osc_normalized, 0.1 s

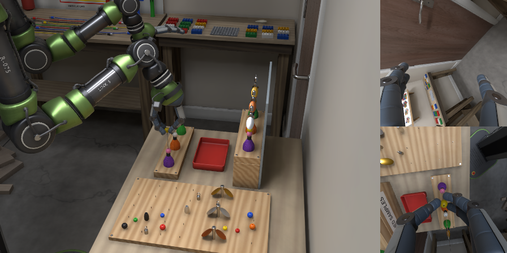R 480 -167 147, -4 3 -100, -80 59 5, 6, tips 0 -14 145, 12 7 147, -12 12 147. L 642 221 226, 83 0 -56, -56 0 -83, 126, tips 0 75 145, 12 -74 147, -12 -74 147. Base. Camera 126 -1176 826, 33 78 -53, 92 -40 -1

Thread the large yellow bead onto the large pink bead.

[0.000, 0.001, -0.071, 0.000, 0.000, 0.000, 0.94, 0.000, 0.000, 0.000, 0.000, 0.000, 0.000, 0.000, 0.000, 0.000, 0.000, 0.000, 0.000, 0.000, 0.000, 0.000, -1.00, 0.000, 0.000, 0.000, 0.000, 0.000, 0.000, 0.000, 0.000, 0.000, 0.000, 0.000, 0.000]
